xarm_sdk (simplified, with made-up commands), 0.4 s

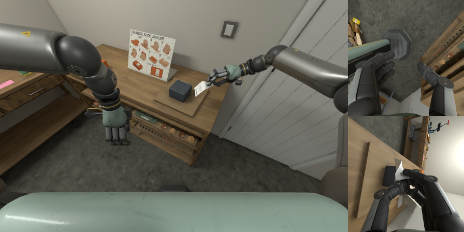R 658 -196 204, 0 90 -43, 0 43 90, 0, tips 0 -3 144, 23 2 146, 0 9 147, -23 -2 143. L 353 200 172, -21 0 -98, 98 0 -21, 50, tips 0 34 145, 23 -33 146, 0 -33 146, -23 -33 146. Base. Head 0 53. Camera 131 0 594, 60 0 -80, 0 -100 0
right.set_servo_cartesian([658.3, -195.5, 203.9, 115.4, 0.1, 179.9])
right.set_gripper_position(0)
right.move_thumb(0.0, -3.2, 143.5)
right.move_index(23.0, 2.2, 145.6)
right.move_middle(0.0, 9.2, 146.5)
right.move_ring(-23.0, -1.6, 143.2)
left.set_servo_cartesian([352.7, 200.0, 171.5, -168.0, -0.1, 89.9])
left.set_gripper_position(336)
left.move_thumb(0.0, 34.4, 144.8)
left.move_index(23.0, -33.0, 146.4)
left.move_middle(0.0, -33.1, 146.1)
left.move_ring(-23.0, -32.9, 146.3)
base.move(0.0, 0.0, 0.0)
head.move(0.1, 52.7)

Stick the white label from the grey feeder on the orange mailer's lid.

right.set_servo_cartesian([638.5, -129.6, 209.7, 113.3, 1.2, 156.6])
right.move_thumb(0.0, 6.0, 139.1)
right.move_index(23.0, 2.0, 145.4)
right.move_middle(0.0, -9.7, 136.6)
right.move_ring(-23.0, -1.3, 143.2)
left.set_servo_cartesian([351.9, 198.9, 172.1, -168.1, -0.3, 89.9])
left.set_gripper_position(335)
left.move_thumb(0.0, 34.9, 144.8)
left.move_index(23.0, -32.6, 146.4)
left.move_middle(0.0, -32.7, 146.0)
left.move_ring(-23.0, -32.6, 146.3)
base.move(0.0, -0.2, 0.0)
